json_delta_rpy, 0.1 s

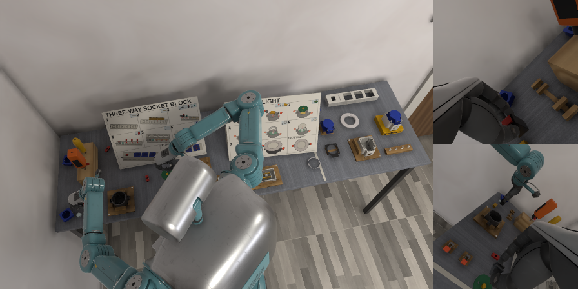R 410 -159 155, 0 0 -100, 70 71 0, 13, tips 15 27 124, 16 67 125, 7 44 63. L 614 167 69, 0 0 -100, -68 -73 0, 13, tips 15 -33 124, 21 -61 125, 4 -61 125. Base. Camera -212 182 1498, 34 -36 -87, -78 -63 -4

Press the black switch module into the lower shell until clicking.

{"right": {"grip": 0.00}, "left": {"position": {"x": -5.4, "y": -0.5, "z": 13.2}, "rotation": {"roll": -0.1, "pitch": -0.1, "yaw": -5.6}, "grip": 0.00}}
